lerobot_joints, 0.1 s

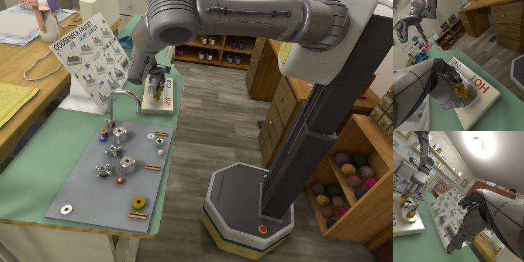R joints 58 66 -86 87 20 31 52, 698 -209 1031, 27 55 -79, 35 70 62, 104, tips 9 -10 133, 25 112 135, 6 113 135, -11 113 131. L joints 85 51 -121 92 -21 22 91, 580 113 920, -1 1 -100, -7 100 1, 39, tips 14 -23 134, 25 -78 136, 7 -79 135, -11 -43 70. Torso joints 813. Base. Camera 265 935 1479, 11 -75 -66, -96 -25 12
{"right_j1.pos": 58.5, "right_j2.pos": 66.0, "right_j3.pos": -86.4, "right_j4.pos": 87.2, "right_j5.pos": 20.4, "right_j6.pos": 31.1, "right_j7.pos": 52.4, "right_grip.pos": 100, "right_thumb_x.pos": 8.8, "right_thumb_y.pos": -10.0, "right_thumb_z.pos": 133.1, "right_index_x.pos": 24.9, "right_index_y.pos": 112.3, "right_index_z.pos": 134.9, "right_middle_x.pos": 6.5, "right_middle_y.pos": 112.7, "right_middle_z.pos": 135.3, "right_ring_x.pos": -11.4, "right_ring_y.pos": 113.2, "right_ring_z.pos": 131.3, "left_j1.pos": 84.8, "left_j2.pos": 51.2, "left_j3.pos": -121.1, "left_j4.pos": 91.5, "left_j5.pos": -20.6, "left_j6.pos": 22.0, "left_j7.pos": 90.7, "left_grip.pos": 38, "left_thumb_x.pos": 14.0, "left_thumb_y.pos": -22.7, "left_thumb_z.pos": 133.9, "left_index_x.pos": 25.3, "left_index_y.pos": -78.2, "left_index_z.pos": 135.6, "left_middle_x.pos": 6.8, "left_middle_y.pos": -78.6, "left_middle_z.pos": 135.5, "left_ring_x.pos": -10.7, "left_ring_y.pos": -43.3, "left_ring_z.pos": 70.3, "t1.pos": 812.5, "forward.pos": 0.0, "left.pos": 0.0, "turn_left.pos": 0.0}

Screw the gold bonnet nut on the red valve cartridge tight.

{"right_j1.pos": 58.5, "right_j2.pos": 65.9, "right_j3.pos": -86.4, "right_j4.pos": 87.1, "right_j5.pos": 20.4, "right_j6.pos": 31.1, "right_j7.pos": 52.5, "right_grip.pos": 100, "right_thumb_x.pos": 8.8, "right_thumb_y.pos": -9.9, "right_thumb_z.pos": 133.1, "right_index_x.pos": 24.9, "right_index_y.pos": 112.2, "right_index_z.pos": 134.9, "right_middle_x.pos": 6.5, "right_middle_y.pos": 112.7, "right_middle_z.pos": 135.4, "right_ring_x.pos": -11.4, "right_ring_y.pos": 113.0, "right_ring_z.pos": 131.4, "left_j1.pos": 89.2, "left_j2.pos": 52.1, "left_j3.pos": -128.7, "left_j4.pos": 102.8, "left_j5.pos": -15.7, "left_j6.pos": -3.3, "left_j7.pos": 107.9, "left_grip.pos": 38, "left_thumb_x.pos": 13.9, "left_thumb_y.pos": -22.9, "left_thumb_z.pos": 133.9, "left_index_x.pos": 25.3, "left_index_y.pos": -78.3, "left_index_z.pos": 135.6, "left_middle_x.pos": 6.8, "left_middle_y.pos": -78.5, "left_middle_z.pos": 135.4, "left_ring_x.pos": -10.7, "left_ring_y.pos": -43.2, "left_ring_z.pos": 70.6, "t1.pos": 812.6, "forward.pos": -0.1, "left.pos": 0.1, "turn_left.pos": 0.0}
